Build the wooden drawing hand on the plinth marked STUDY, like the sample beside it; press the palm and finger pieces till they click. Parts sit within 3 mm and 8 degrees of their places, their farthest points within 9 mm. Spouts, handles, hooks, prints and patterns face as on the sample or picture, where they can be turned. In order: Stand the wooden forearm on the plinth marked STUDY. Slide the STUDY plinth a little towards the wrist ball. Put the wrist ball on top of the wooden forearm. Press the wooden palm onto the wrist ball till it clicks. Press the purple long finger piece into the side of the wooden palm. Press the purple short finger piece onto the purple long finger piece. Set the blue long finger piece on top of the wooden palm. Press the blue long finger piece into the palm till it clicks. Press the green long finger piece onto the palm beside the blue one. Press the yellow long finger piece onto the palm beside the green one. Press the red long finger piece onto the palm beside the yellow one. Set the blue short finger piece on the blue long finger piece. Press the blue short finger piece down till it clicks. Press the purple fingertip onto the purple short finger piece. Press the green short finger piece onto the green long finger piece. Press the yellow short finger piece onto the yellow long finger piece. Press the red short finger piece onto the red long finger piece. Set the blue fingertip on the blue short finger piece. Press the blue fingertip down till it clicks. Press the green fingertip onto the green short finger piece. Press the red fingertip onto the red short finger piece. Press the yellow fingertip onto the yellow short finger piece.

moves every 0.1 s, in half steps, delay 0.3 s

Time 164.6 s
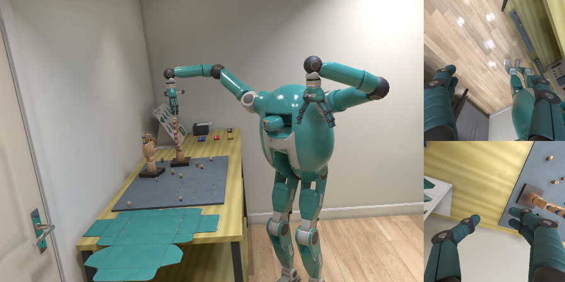C514 R428601846499600492529492405050t500466646i512533646m488533647e503548860 L594590645499600500428500570126t500575645i512426647m488426647e661564652

R528526470500490500500t500512500i500488500m500488500
R544540454502480500500t500502500i500499500m500499500
R554552442502474500500t500505499i500496500m500496499
R559556436502468500500t500504500i500497500m500496500
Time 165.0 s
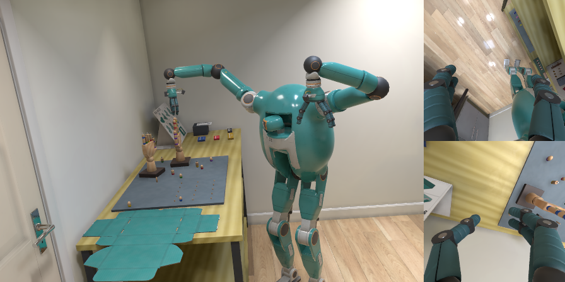C514 R430603844499600492531493405042t500470646i512530647m488529647e505547861 L594590645500600500428500570126t500575645i512426647m488426647e661565652

R557556438502464500500t500504499i500497499m500496499
R554554440502464498500t500506498i500496499m500495499
R552550444502464498500t500501500i500497500m500498500
R550550444502462500500t500502500i500499500m500499500
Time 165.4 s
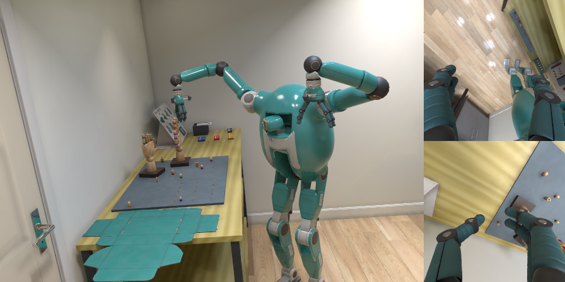C514 R442614832500600494550495413030t500477645i512524647m488523647e511544862 L594590645500600500428500570126t500575645i512426647m488426647e661565652

R548548446500464500500t500504499i500497499m500497499
R548548446500464500500t500499500i500501500m500501500
R548550448502464500500t500498501i500500501m500500501
R548552446502464500500m500501501
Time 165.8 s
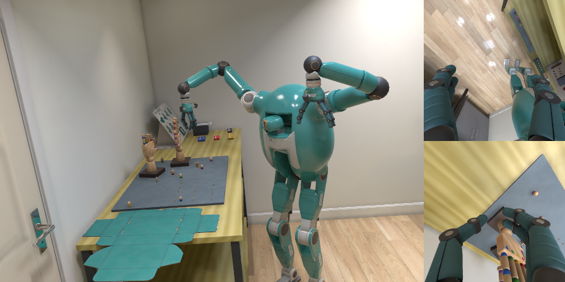C514 R453625820501600497571497430024t500480645i512521646m488521646e511545863 L594590645500600500428500570126t500575645i512426647m488426647e661565652

R548552444502464500500
R552556442502462502500
R554560442500464502500
R552562444500470502500
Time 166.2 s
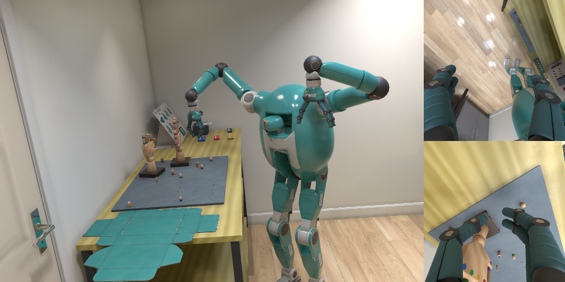C514 R463636808502600498587498451026t500478645i512521647m488521647e506548862 L594590645500600500428500570126t500575645i512426647m488426647e661565652

R548560448500474500500
R534550460500482500500
R520538476500490500500
R510522490
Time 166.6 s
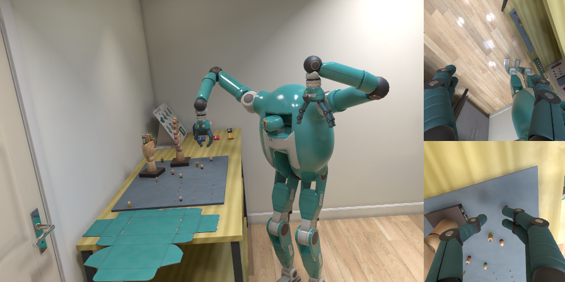C514 R475649796500600500597500474026t500478646i512521647m488521647e495556858 L594590645499600500428500570126t500575645i512426647m488426647e661565652

R504508498500498500500
hold
hold
R498512504
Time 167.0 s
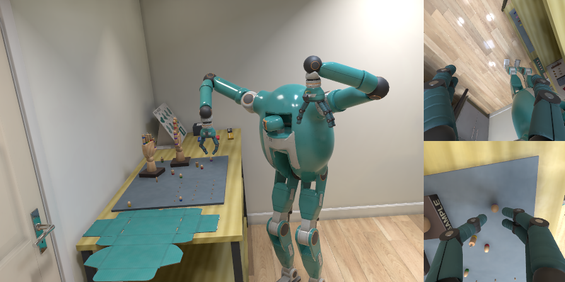C514 R479655792500600500598500481026t500478646i512521647m488521647e490561857 L594590645499600500428500570126t500575645i512426647m488426647e661564652

R496526506
R498534506
R498532502
R498524500
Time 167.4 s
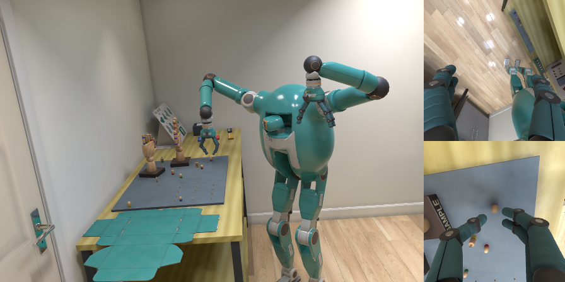C514 R479657792500600500598500481026t500478646i512521647m488521647e489562856 L594590645499600500428500570126t500575645i512426647m488426647e661565652

R500518500
R502510500
hold
R500500500
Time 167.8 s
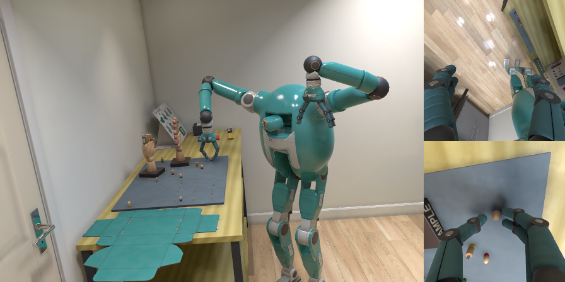C514 R478663793500600500598500481026t500478646i512521647m488521647e487565856 L594590645500600500428500570126t500575645i512426647m488426647e661565652

Rt500504500i500495500m500496500
Rt500505500m500495500
Rt500505500i500494500m500495500
Rt500505500i500494500m500495500
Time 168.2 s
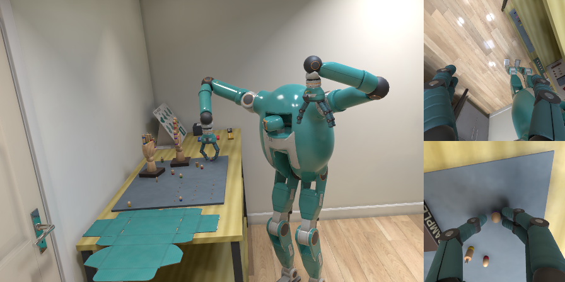C514 R478664793500600500598500481024t500479646i512520647m488520647e487565856 L594590645499600500428500570126t500575645i512426647m488426647e661565652

Rt500505500i500494500m500495500
Rt500505500i500495500m500495500
Rt500502499i500498499m500499499
Rt500504498i500497498m500497498
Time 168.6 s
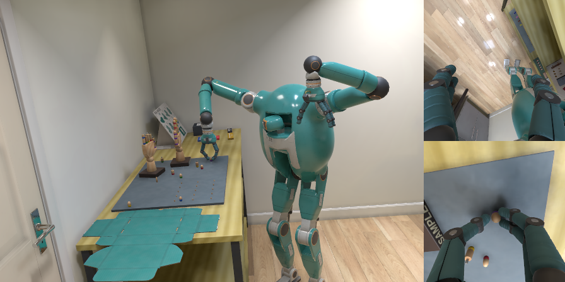C514 R478664793500600500598500481011t500485646i512513647m488514647e487565856 L594590645499600500428500570126t500575645i512426647m488426647e661565652

Rt500507497i500495498m500495498
Rt500507497i500495498
hold
Rm500494498
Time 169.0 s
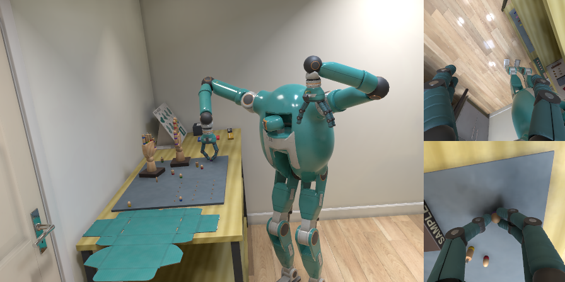C514 R478664793500600500598500481008t500487645i512511646m488513646e487565856 L594590645499600500428500570126t500575645i512426647m488426647e661565652

hold
Rt500505498i500496499m500495498
hold
R500496500
R500474500
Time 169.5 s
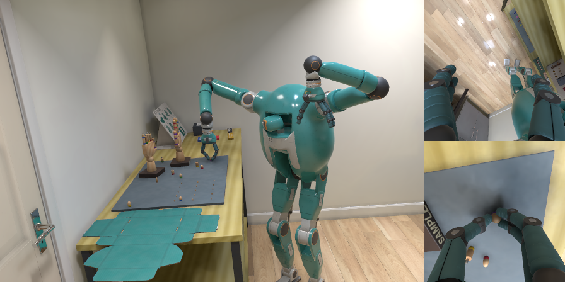C514 R478664793500600500598500481007t500488645i512511646m488513646e487565856 L594590645499600500428500570126t500575645i512426647m488426647e661565652

R498448498
R492420490500498500500
R484402482
R472398474500496500500
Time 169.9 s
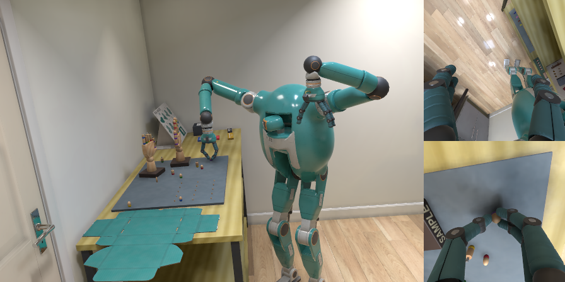C514 R478660793500600500598500481007t500488645i512511646m488513646e489562856 L594590645500600500428500570126t500575645i512426647m488426647e661565652

R464402468t500506498i500495498m500494498
R454408460500496500500
R444414456500496500500
R434422455500496500500
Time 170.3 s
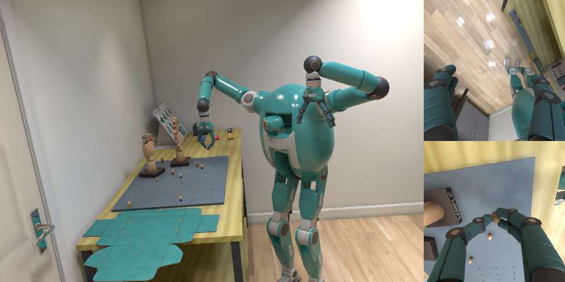C514 R474640788500600500599500484007t500488645i512511646m488513646e492558857 L594590645499600500428500570126t500575645i512426647m488426647e661565652

R428430457502496500500
R420436457502496500500
R414444461500496502500
R406450467500496502500e457532432
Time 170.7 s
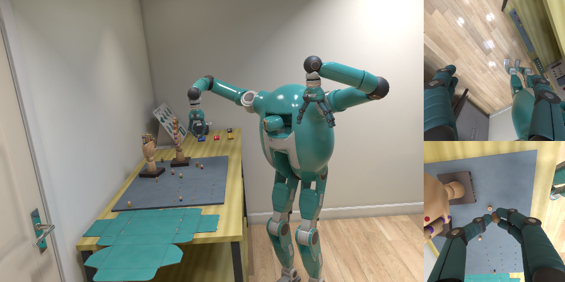C514 R462621779500600499599500487007t500488645i512511646m488512646e482568850 L594590645500600500428500570126t500575645i512426647m488426647e661565652

R400456475500496502500e465516430
R398466483502494502500e475492432
R394474489e481480432
R388478499500496502500e487480434
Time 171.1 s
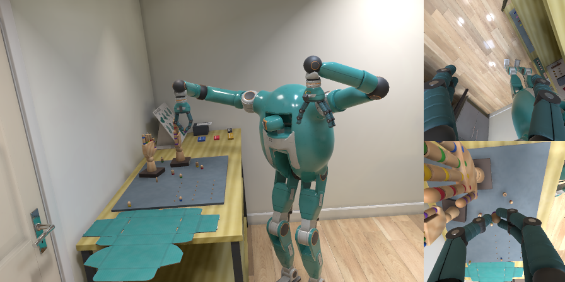C514 R443609772501600499600499491007t500488645i512511646m488512646e471576835 L594590645499600500428500570126t500575645i512426647m488426647e661565652

R388490509500496502500e485490426
R398502517e487494428
R410516521502498502500
R430524523
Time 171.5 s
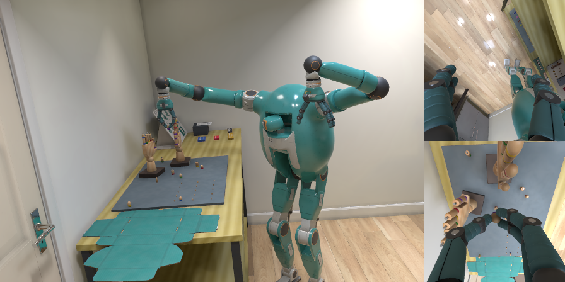C514 R421604770501600499600499494007t500488645i512511646m488512646e468572819 L594590645500600500428500570126t500575645i512426647m488426647e661565652

R454532518502498504500
R474526512
hold
hold
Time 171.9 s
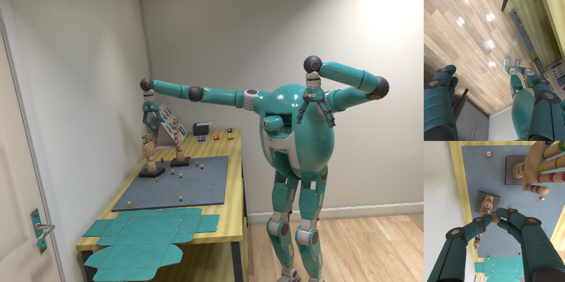C514 R404607773501600499600499496007t500488645i512511646m488512646e466572807 L594590645500600500428500570126t500575645i512426647m488426647e661564652

hold
R498512500496500498500
R496522502492500496500
R496524502494500496500
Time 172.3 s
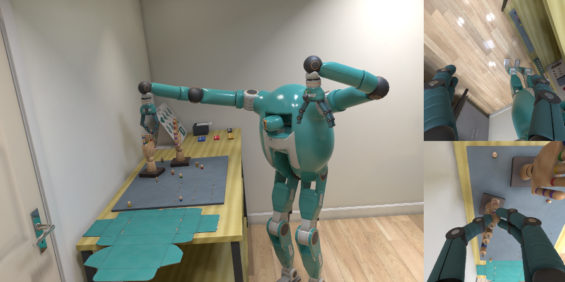C514 R402609774500600500600500496007t500488645i512511646m488512646e466573807 L594590645499600500428500570126t500575645i512426647m488426647e661564652

R498518502496500498500
R500514498
R500510498
R500508500
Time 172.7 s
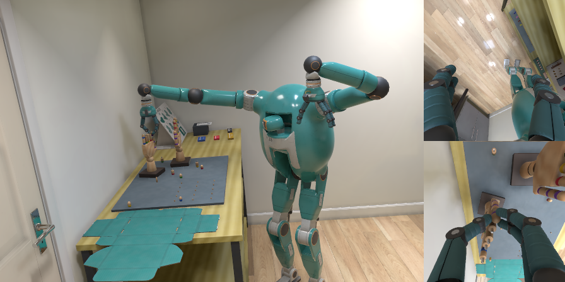C514 R401613774502600496600498496007t500488645i512511646m488512646e466575807 L594590645500600500428500570126t500575645i512426647m488426647e661564652

hold
hold
R498508500t500513494i500491497m500489496
R498512500t500523487i500483492m500481491
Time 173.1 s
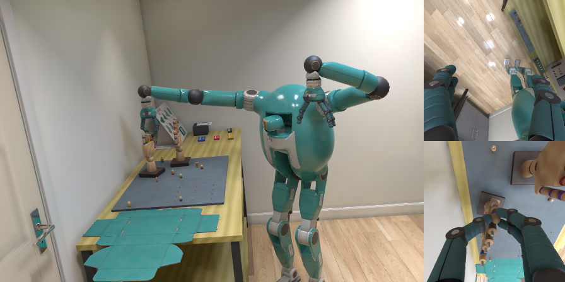C514 R402614774502600495600498496006t500488645i512510646m488512646e466576808 L594590645499600500428500570126t500575645i512426647m488426647e661564652

R498516500t500528483i500479489m500477488
R498518500t500527484i500480490m500477488
R496520500m500476488
R496522500t500525486i500482492
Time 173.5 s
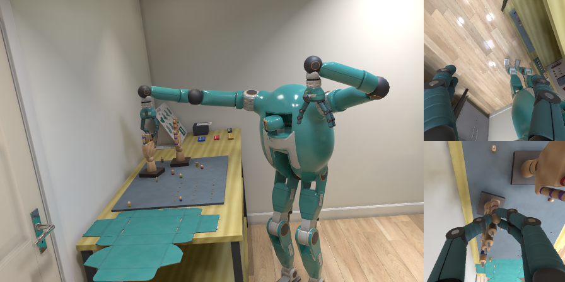C514 R402615774502600495600498496004t500489644i512509645m488512646e466576808 L594590645499600500428500570126t500575645i512426647m488426647e661564652

R496522498
R496524498t500525485i500481490m500477489
hold
hold
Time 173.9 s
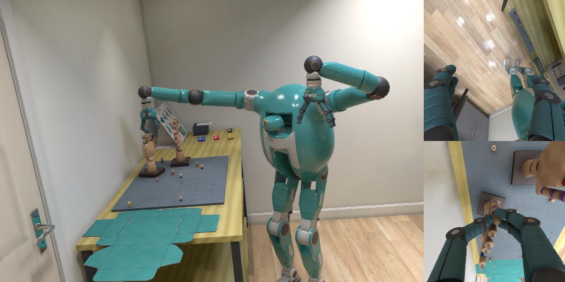C514 R402616774502600495600498496002t500490643i512507645m488512646e466577808 L594590645499600500428499570126t500575645i512426647m488426647e661564652

hold
R498508500
R498502500t500520490i500486493m500482493
R500500500t500507497i500495498m500494498
R500502500t500499500i500501500m500501500
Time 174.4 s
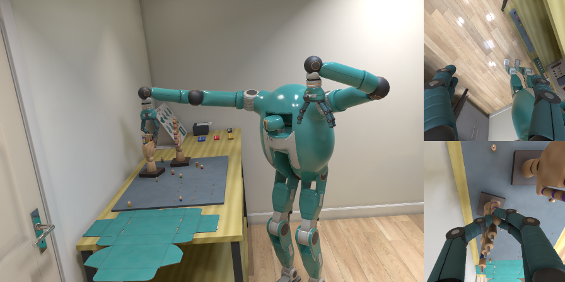C514 R402617774502600495600497496002t500490643i512507645m488512646e465577808 L594590645499600500428500570126t500575645i512426647m488426647e661565652

R500502500t500498500i500502500m500502500
Rt500497500i500503500m500503500
Rt500497500i500504500m500503500
Ri500504500m500502499
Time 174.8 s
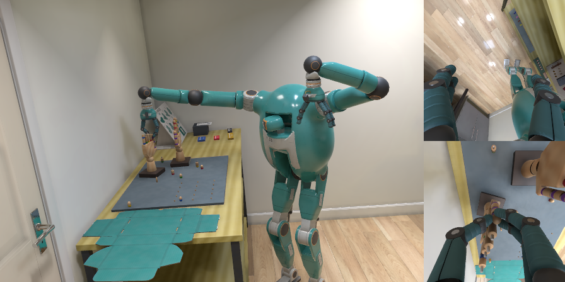C514 R402616774502600495600497496006t500489644i512508645m488514646e465577809 L594590645499600500428500570126t500575645i512426647m488426647e661564652

Ri500504500
Ri500503500
Rm500499500
hold
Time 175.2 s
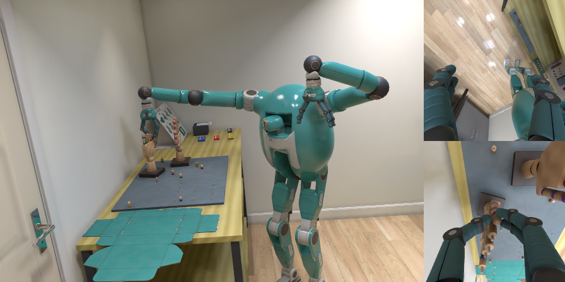C514 R401617774502600495600497496012t500485644i512512645m488517646e466577809 L594590645499600500428500570126t500575645i512426647m488426647e661564652

Ri500499500
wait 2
R500480504t500497501i500505501m500503501
R500466510t500495501i500506501
R504486534502502500500t500495501
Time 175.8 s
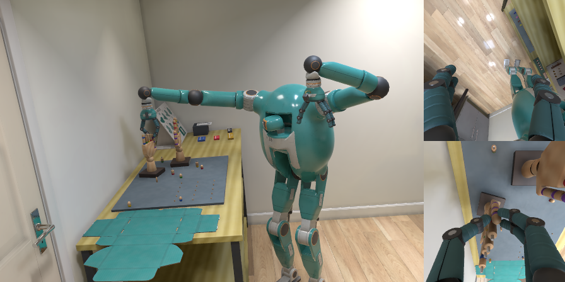C514 R402617774502600495600497496013t500485644i512513645m488517646e466577809 L594590645499600500428500570126t500575645i512426647m488426647e661564652

R506524558502506500500t500496501i500504501m500502500
R507556572502508500500
R507572572502508502500
R507580568504508502500e517518578
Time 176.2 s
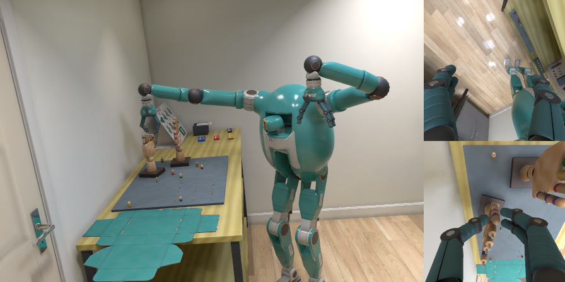C514 R402615781502600496600498495022t500480645i512519646m488519647e466576815 L594590645499600500428499570126t500575645i512426647m488426647e661564652

R507582566504508500500t500499500e517512564
R508582562502508500500
R505586562502508500500
R506580560502508502500
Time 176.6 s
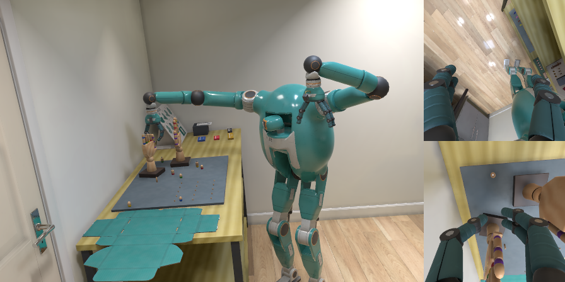C514 R403631796501600498599499488024t500479645i512520646m488520646e469581831 L594590645499600500428500570126t500575645i512426647m488426647e661564652

R506576554
R506558542502504500500
R502540528
R500522514
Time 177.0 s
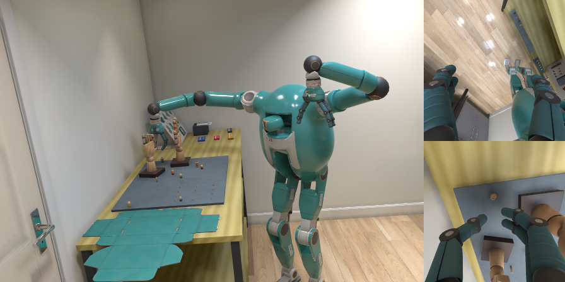C514 R405649809500600500599500483024t500479645i512520646m488520646e472584840 L594590645499600500428500570126t500575645i512426647m488426647e661565652

R500508504
hold
hold
hold
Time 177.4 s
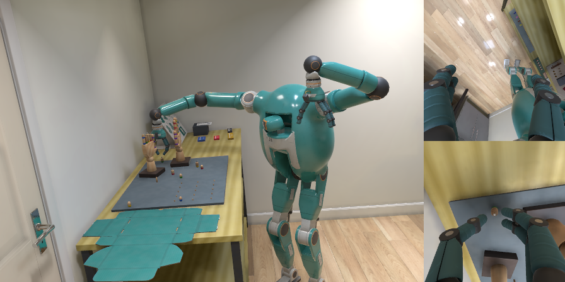C514 R405654812500600500598500482024t500479645i512520646m488520646e473585842 L594590645499600500428500570126t500575645i512426647m488426647e661565652

R496514496
R494528494
R496536494
R498534496
R498526500
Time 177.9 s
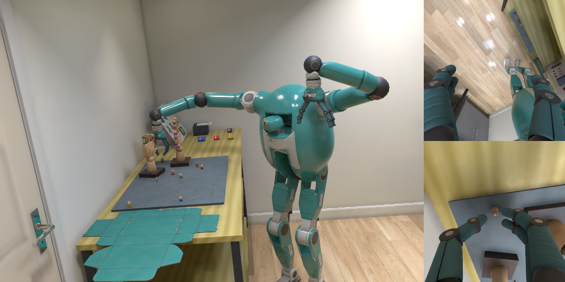C514 R404657812500600500598500481024t500479645i512520646m488520646e472587841 L594590645499600500428500570126t500575645i512426647m488426647e661565652

R500520500
hold
R500504500
hold
